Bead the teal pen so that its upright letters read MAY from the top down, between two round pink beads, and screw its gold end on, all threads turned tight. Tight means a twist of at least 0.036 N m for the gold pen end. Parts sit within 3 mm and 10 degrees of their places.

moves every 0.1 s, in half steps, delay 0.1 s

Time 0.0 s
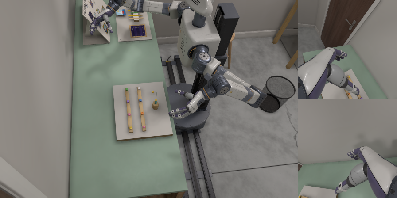C557 R447769544507554416400510498096t515488623i521606624m504606625r487607622l472604602e497795642 L547757417415544530524481595096t515512623i521394624m504394625r487393622l472396602e657783446

hold
R500498500 L500498500
R500492500e500492500 L500492500e500492500
R500484500e500484500 L500484500e500484500
R500476500e500476500 L500476500e500476500
R500470500e500470500 L500470500e500470500
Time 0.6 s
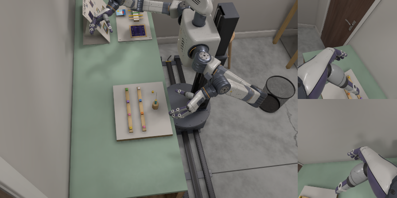C557 R447767544507554416400510498096t515488623i521606624m504606625r487607622l472604602e497793642 L547755417415544530524481595096t515512623i521394624m504394625r487393622l472396602e657781446

R500462500e500462500 L500464500e500462500
R500456500e500456500 L500456500e500458500
R500450500e500452498 L500450500e498452499
R500444500e498448499 L500444500e497450497
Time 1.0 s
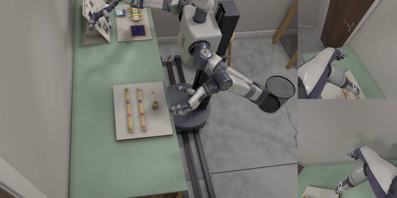C557 R447759544507554416400510498096t515488623i521606624m504606625r487607622l472604602e497786642 L547747417415544530524481595096t515512623i521394624m504394625r487393622l472396602e657773446

R500454500e500456498 L500454500e500456498
R500460500e500460500 L500460500e500460500
R500460500e500460500 L500460500e500460500
R500460500e500460500 L500460500e500460500
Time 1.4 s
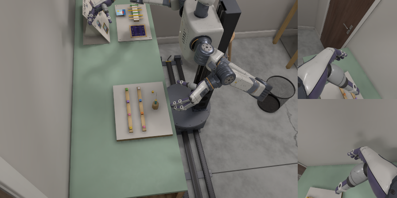C557 R447749544507554416400510498096t515488623i521606624m504606625r487607622l472604602e496776642 L547737417415544530524481595096t515512623i521394624m504394625r487393622l472396602e656764446

R500460500e500460500 L500460500e500460500
R500460500e500460500 L500460500e500458500
R500460500e500460500 L500462500e500460500
R500460500e500458500 L500458500e500460500
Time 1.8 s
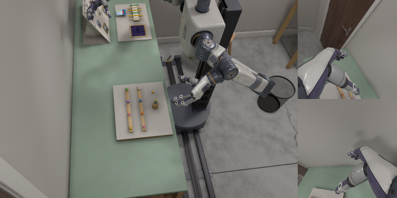C557 R447740544507554416400509498096t515488623i521606624m504606625r487607622l472604602e496767642 L547729417415544530524481595096t515512623i521394624m504394625r487393622l472396602e656755446

R500458500e500458500 L500458500e500458500
R500460500e500460500 L500460500e500458500
R500460500e500460500 L500460500e500460500
R500460500e500460500 L500460500e500460500
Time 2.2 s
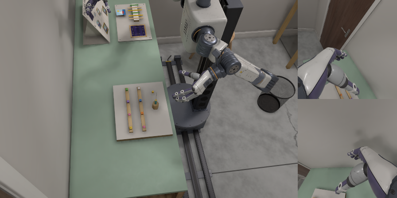C557 R447733544507554416400510498096t515488623i521606624m504606625r487607622l472604602e496759642 L547721417415544530524481595096t515512623i521394624m504394625r487393622l472396602e656747446

R500460500e500460500 L500460500e500460500
R500460500e500460500 L500460500e500460500
R500460500e500460500 L500460500e500460500
R500460500e500460500 L500460500e500460500
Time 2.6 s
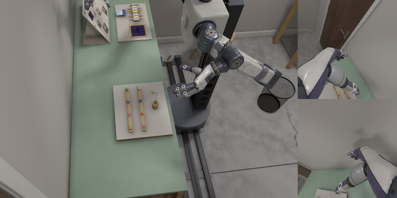C557 R447723544507554416400510498096t515488623i521606624m504606625r487607622l472604602e496750642 L547711417415544530524481595096t515512623i521394624m504394625r487393622l472396602e656738446

R500460500e500460500 L500460500e500460500
R500462500e500460500 L500462500e500462500
R500462500e500462500 L500462500e500462500
R500462500e500462500 L500462500e500462500
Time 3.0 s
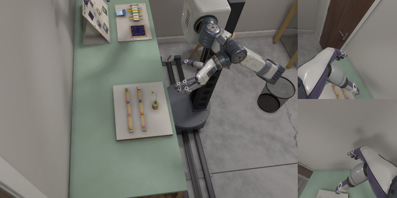C557 R447715544507554416400510498096t515488623i521606624m504606625r487607622l472604602e496742642 L547703416415544530524481595096t515512623i521394624m504394625r487393622l472396602e656730446

R500462500e500462500 L500462500e500460502
R500460500e500462500 L500462500e500462500
R500462500e500462500 L500462500e500462500
R500462500e500462500 L500460500e500462500
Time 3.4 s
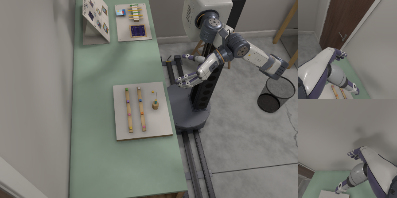C557 R447707544507554416400510498096t515488623i521606624m504606625r487607622l472604602e496734642 L547695417415544530524481595096t515512623i521394624m504394625r487393622l472396602e656722446

R500462500e500462500 L500462500e500462500
R500462500e500462500 L500462500e500462500
R500464500e500462500 L500464500e500462500
R500464500e500464500 L500464500e500464500
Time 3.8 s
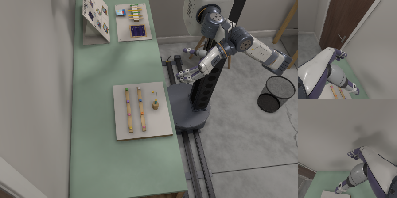C557 R447699544507554416400510498096t515488623i521606624m504606625r487607622l472604602e496726642 L547687416415544530524481595096t515512623i521394624m504394625r487393622l472396602e656714446

R500464500e500464500 L500464500e500464500
R500464500e500464500 L500464500e500464500
R500464500e500464500 L500464500e500464500
R500466500e500464500 L500466500e500464502
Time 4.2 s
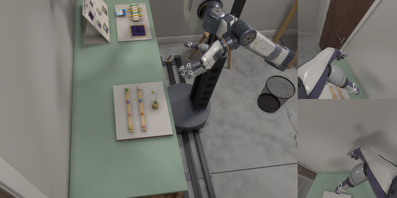C557 R447691544507554416400510498096t515488623i521606624m504606625r487607622l472604602e496718642 L547679416415544530524481595096t515512623i521394624m504394625r487393622l472396602e656706446

R500472500e502468501 L500472500e502468501
R500480500e503474503 L500480500e503474503
R500486500 L500486500e503482503
R500494500
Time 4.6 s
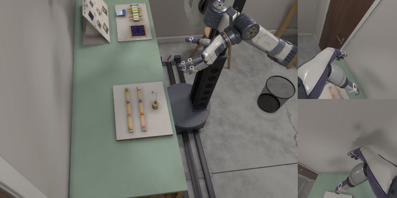C557 R447685544507554416400509498096t515488623i521606624m504606625r487607622l472604602e497711642 L547673416415544530524481595096t515512623i521394624m504394625r487393622l472396602e657699446

hold
hold
L500498500 B500502500
B500510500
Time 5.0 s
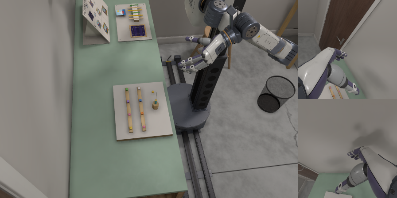C557 R447685544507554416400510498096t515488623i521606624m504606625r487607622l472604602e497711642 L547673416415544530524481595096t515512623i521394624m504394625r487393622l472396602e657699447

B500521500
B500532500
B500542500
B501551500
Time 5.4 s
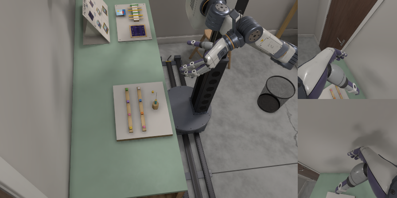C557 R448684536507554416400510498096t515488623i521606624m504606625r487607622l472604602e498711635 L548672408415544530524482595096t515512623i521394624m504394625r487393622l472396602e658698439

B501557500
B500562500
B500566500
B501568500
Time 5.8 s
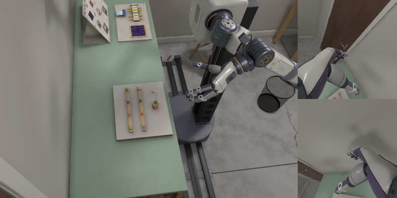C557 R452685509507554416400510498096t515488623i521606624m504606625r487607622l472604602e501711611 L552673382415544530524481595096t515512623i521394624m504394625r487393622l472396602e661698415

B501567500
B500565500
B500561500
B500557500
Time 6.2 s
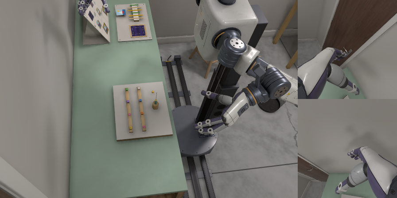C557 R456684480507554416400510498096t515488623i521606624m504606625r487607622l472604602e505710583 L556673352415544530524481595096t515512623i521394624m504394625r487393622l472396602e666698387

B500549500
B501540500
B501530500
B500520500
